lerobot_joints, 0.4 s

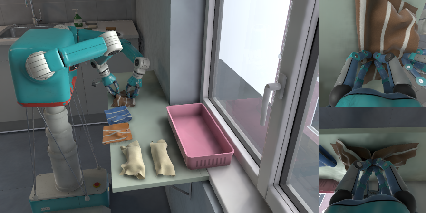R joints 109 5 -102 103 73 -68 81, 344 68 43, 39 -1 -92, 65 72 27, 1, tips 0 -9 125, 9 0 125, 0 5 124, -6 0 123. L joints 79 27 -82 76 -78 86 -72, 422 71 16, -36 0 -93, -65 -71 25, 10, tips 0 10 123, 13 0 123, 0 -13 123, -13 0 123. Torso joints 382. Base. Camera 376 -1494 768, 12 88 -47, 99 -14 -1
{"right_j1.pos": 109.0, "right_j2.pos": 4.9, "right_j3.pos": -102.2, "right_j4.pos": 103.0, "right_j5.pos": 72.8, "right_j6.pos": -68.4, "right_j7.pos": 80.7, "right_grip.pos": 1, "right_thumb_x.pos": 0.0, "right_thumb_y.pos": -9.1, "right_thumb_z.pos": 124.8, "right_index_x.pos": 9.2, "right_index_y.pos": 0.0, "right_index_z.pos": 124.6, "right_middle_x.pos": 0.0, "right_middle_y.pos": 5.4, "right_middle_z.pos": 123.6, "right_ring_x.pos": -5.8, "right_ring_y.pos": 0.0, "right_ring_z.pos": 123.3, "left_j1.pos": 79.5, "left_j2.pos": 26.6, "left_j3.pos": -81.8, "left_j4.pos": 76.0, "left_j5.pos": -77.8, "left_j6.pos": 86.0, "left_j7.pos": -71.7, "left_grip.pos": 8, "left_thumb_x.pos": 0.0, "left_thumb_y.pos": 10.4, "left_thumb_z.pos": 123.1, "left_index_x.pos": 12.7, "left_index_y.pos": 0.0, "left_index_z.pos": 123.0, "left_middle_x.pos": 0.0, "left_middle_y.pos": -13.3, "left_middle_z.pos": 122.8, "left_ring_x.pos": -13.3, "left_ring_y.pos": 0.0, "left_ring_z.pos": 123.2, "t1.pos": 382.0, "forward.pos": 0.0, "left.pos": 0.0, "turn_left.pos": 0.0}

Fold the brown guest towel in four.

{"right_j1.pos": 108.9, "right_j2.pos": 4.9, "right_j3.pos": -102.2, "right_j4.pos": 102.9, "right_j5.pos": 72.8, "right_j6.pos": -68.4, "right_j7.pos": 80.6, "right_grip.pos": 0, "right_thumb_x.pos": 0.0, "right_thumb_y.pos": 22.6, "right_thumb_z.pos": 100.8, "right_index_x.pos": -29.5, "right_index_y.pos": 0.0, "right_index_z.pos": 88.1, "right_middle_x.pos": 0.0, "right_middle_y.pos": -30.6, "right_middle_z.pos": 88.2, "right_ring_x.pos": 31.3, "right_ring_y.pos": 0.0, "right_ring_z.pos": 88.0, "left_j1.pos": 79.5, "left_j2.pos": 26.3, "left_j3.pos": -82.0, "left_j4.pos": 75.3, "left_j5.pos": -78.2, "left_j6.pos": 85.8, "left_j7.pos": -72.0, "left_grip.pos": 0, "left_thumb_x.pos": 0.0, "left_thumb_y.pos": 2.5, "left_thumb_z.pos": 123.0, "left_index_x.pos": 5.2, "left_index_y.pos": 0.0, "left_index_z.pos": 123.7, "left_middle_x.pos": 0.0, "left_middle_y.pos": -5.8, "left_middle_z.pos": 123.4, "left_ring_x.pos": -4.9, "left_ring_y.pos": 0.0, "left_ring_z.pos": 123.1, "t1.pos": 381.9, "forward.pos": -0.2, "left.pos": 0.0, "turn_left.pos": 0.0}
